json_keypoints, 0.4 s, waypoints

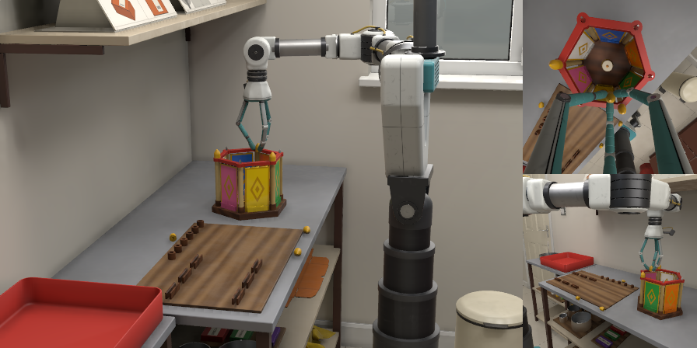R 515 -452 210, 0 0 -100, -99 -17 0, 14, tips 0 -12 199, 12 7 199, -12 7 199. Base. Camera -194 1854 793, 28 -92 -27, -96 -29 -1
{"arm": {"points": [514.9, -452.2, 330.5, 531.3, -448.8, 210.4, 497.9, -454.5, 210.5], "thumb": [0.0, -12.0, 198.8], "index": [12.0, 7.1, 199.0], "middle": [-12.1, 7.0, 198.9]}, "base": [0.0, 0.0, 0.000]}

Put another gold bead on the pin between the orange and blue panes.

{"arm": {"points": [552.1, -569.6, 334.6, 561.9, -568.2, 214.6, 542.2, -571.5, 214.6], "thumb": [0.0, -0.8, 195.4], "index": [-2.3, -1.6, 193.5], "middle": [2.7, -1.5, 193.1]}}
